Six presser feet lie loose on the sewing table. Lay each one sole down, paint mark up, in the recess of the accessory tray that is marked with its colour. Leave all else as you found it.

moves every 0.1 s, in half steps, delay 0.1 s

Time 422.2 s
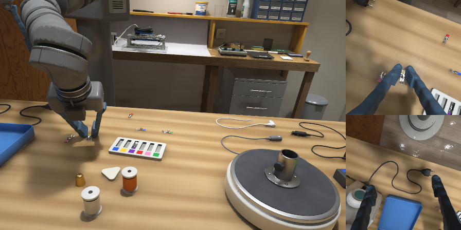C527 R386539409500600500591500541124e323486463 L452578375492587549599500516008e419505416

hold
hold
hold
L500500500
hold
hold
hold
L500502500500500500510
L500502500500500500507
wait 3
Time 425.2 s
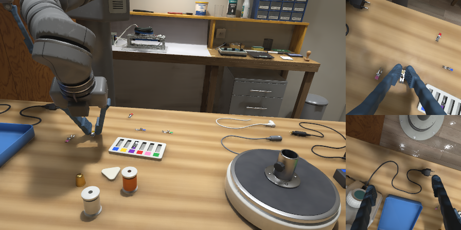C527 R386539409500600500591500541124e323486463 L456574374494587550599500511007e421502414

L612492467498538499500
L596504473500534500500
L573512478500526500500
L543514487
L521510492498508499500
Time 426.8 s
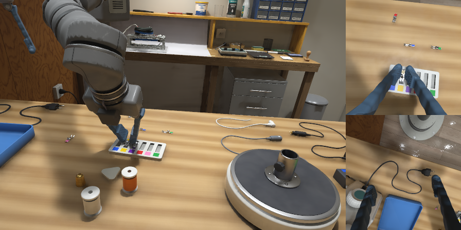C527 R386539409500600500591500541124e323486463 L479575368508587549599500485007e435503409

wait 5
L500496500
L500494500500498500500
hold
hold
L500504500
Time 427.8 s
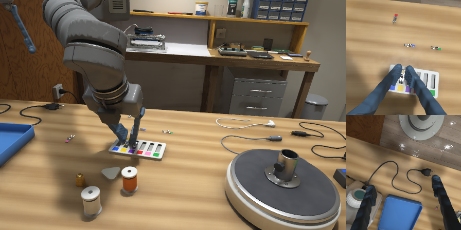C527 R386539409500600500591500541124e323486463 L479575368507587549599500485007e435503409

L500506500
hold
hold
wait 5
L501496503
L501494503
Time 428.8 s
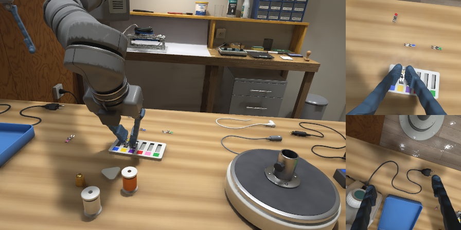C527 R386539409500600500591500541124e323486463 L479575368507587549599500485007e436503409

hold
L500498500
L500502500
L500506500
hold
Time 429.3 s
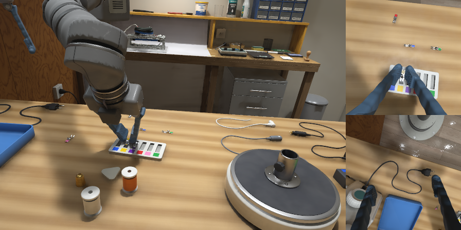C527 R386539409500600500591500541124e323486463 L479575368507587549599500486007e435503409

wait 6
L500500500500502500507
hold
hold
L500500500500500500500
hold
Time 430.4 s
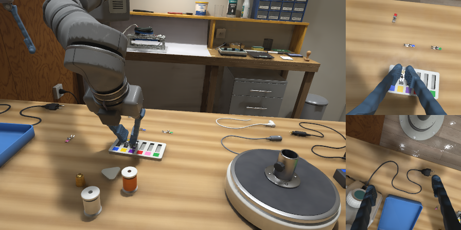C527 R386539409500600500591500541124e323486463 L479575368508587549599500485007e435504409

hold
hold
hold
L500496500
L497490501
L484486501500500500503
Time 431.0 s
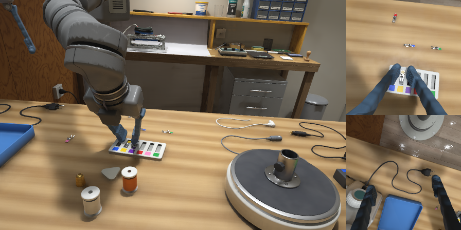C527 R386539409500600500591500541124e323486463 L479575368508587549599500485014e435503409

L468482503e470482504
L438484507e451480511
L413484509
L389490511
L382494512
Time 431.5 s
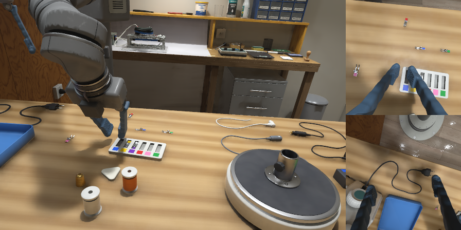C527 R386539409500600500591500541124e323486463 L468572369507587548599500485017e428501410

L380500513503500499500
L384506513
L403512511
L429516507
L458516505
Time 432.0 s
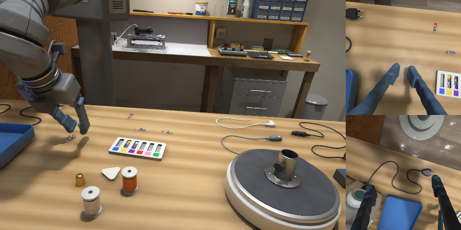C527 R386539409500600500591500541124e323486463 L446573371508587549599499485017e415500417

L479514502
hold
hold
L500502500
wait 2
L500506500
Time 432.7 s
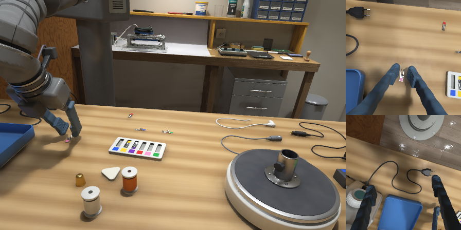C527 R386539409500600500591500541124e323486463 L442575372508587549599500485017e413502418

L499512502500500500496
L499516502
L499516502
L500518500
L500516500
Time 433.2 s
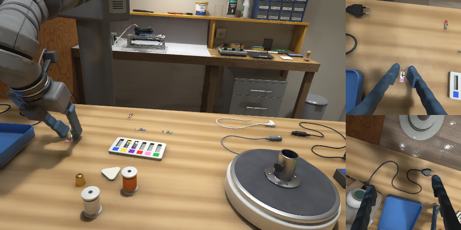C527 R386539409500600500591500541124e323486463 L442577372508587549599499485015e414503418

L500512500
hold
L500510500500500500495
hold
hold
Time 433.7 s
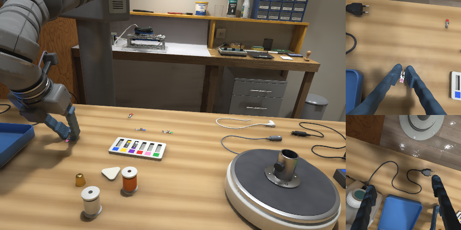C527 R386539409500600500591500541124e323486463 L442578372508587549599500485008e414504418

hold
L502510501500500500497
hold
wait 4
L502500501
L504492500
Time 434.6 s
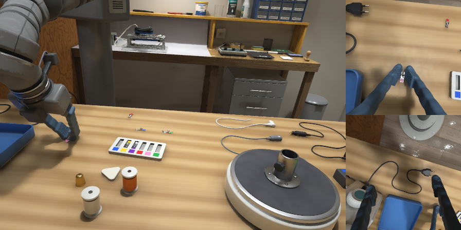C527 R386539409500600500591500541124e323486463 L442578372508587549599500485007e414504418

L516480499
L535468496
L566464490
L596470487e544476467
L619480484
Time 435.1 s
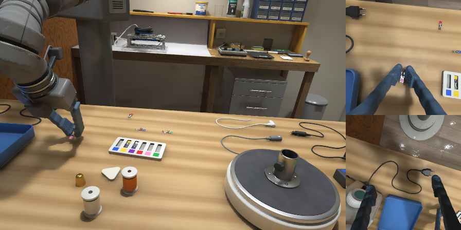C527 R386539409500600500591500541124e323486463 L447574371508587549599500485007e415502417

L629488482500502500500
L634496482
L636498481
L634502482
L626504483
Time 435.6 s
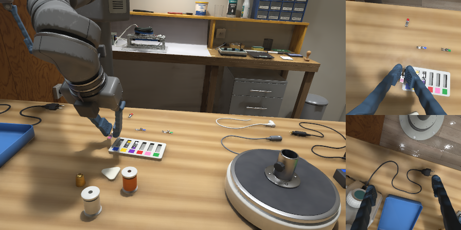C527 R386539409500600500591500541124e323486463 L474572367508586550599500484007e435500408

L605510486
L579512490
L547512493
L523510497
hold
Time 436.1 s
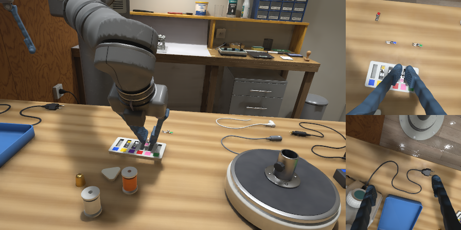C527 R386539409500600500591500541124e323486463 L492573365508586550599500484007e448502405

hold
hold
hold
L498500499500502500500
hold
hold
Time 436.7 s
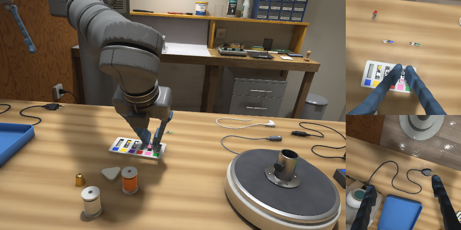C527 R386539409500600500591500541124e323486463 L493574365508587549599500484007e449502405

hold
L501502498
L501506498
L502508501
L502508501
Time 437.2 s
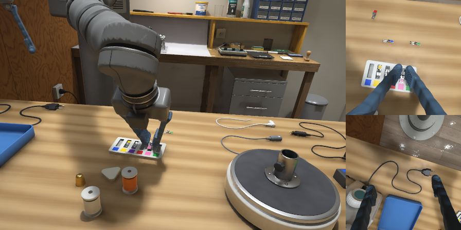C527 R386539409500600500591500541124e323486463 L493575365509587549599500483007e449502405

hold
hold
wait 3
L500500500500500500507
hold
hold
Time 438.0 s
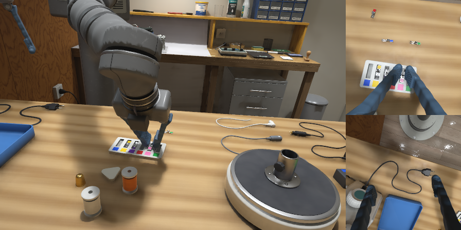C527 R386539409500600500591500541124e323486463 L493575365509587549599500483007e450503406

hold
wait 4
L500496500
L500492500
L500492500e496474494
L500494500e498460490
